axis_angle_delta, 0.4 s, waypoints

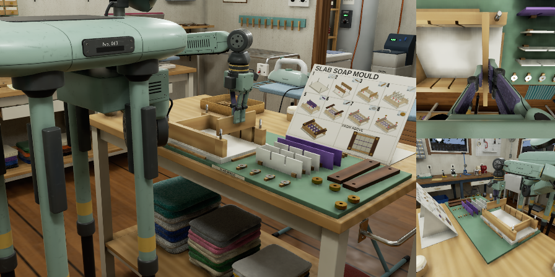R 572 -45 978, 0 1 -100, -10 -100 -1, 9. Base. Camera -531 -917 1354, 71 64 -31, 67 -74 1

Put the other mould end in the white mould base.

position: 0.0 0.0 -0.8; rotation: 0.90 0.44 0.02 0.4; gripper: 0.0
base: 0.0 0.0 0.0
